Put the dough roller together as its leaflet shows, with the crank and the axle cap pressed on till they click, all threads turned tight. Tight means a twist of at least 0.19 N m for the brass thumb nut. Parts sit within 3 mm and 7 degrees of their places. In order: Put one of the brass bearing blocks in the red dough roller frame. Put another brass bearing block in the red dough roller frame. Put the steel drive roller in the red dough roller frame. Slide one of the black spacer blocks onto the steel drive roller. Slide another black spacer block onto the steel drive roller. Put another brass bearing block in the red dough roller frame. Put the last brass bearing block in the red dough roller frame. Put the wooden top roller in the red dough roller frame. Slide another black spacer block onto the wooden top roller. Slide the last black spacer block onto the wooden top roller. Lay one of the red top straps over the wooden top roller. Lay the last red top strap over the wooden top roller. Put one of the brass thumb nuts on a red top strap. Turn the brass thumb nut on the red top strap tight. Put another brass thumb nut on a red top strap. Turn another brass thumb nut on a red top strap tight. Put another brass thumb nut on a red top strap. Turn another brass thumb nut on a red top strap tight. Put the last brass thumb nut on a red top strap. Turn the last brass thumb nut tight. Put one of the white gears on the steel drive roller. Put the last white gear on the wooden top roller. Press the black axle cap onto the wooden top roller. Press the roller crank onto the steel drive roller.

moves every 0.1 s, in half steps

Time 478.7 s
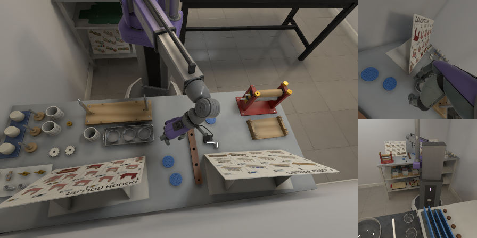C565 R496670301500600500403500474036t515522622i524573623m506573623r491531579l482532570e514620336

R363518481500522502500
R360518487500522500500
R360518493500520500500
R361520499500520502500
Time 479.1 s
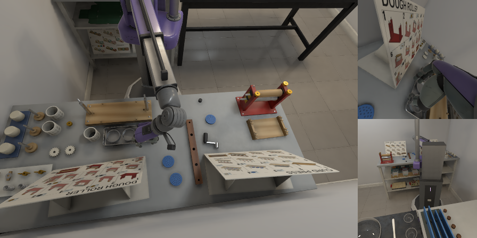C565 R467674299500600500401500489036t515522622i524573623m506573623r491531579l482532570e490624330

R360520503500522502500
R361518509500522502500
R363518516500522502500
R362518524500522502500
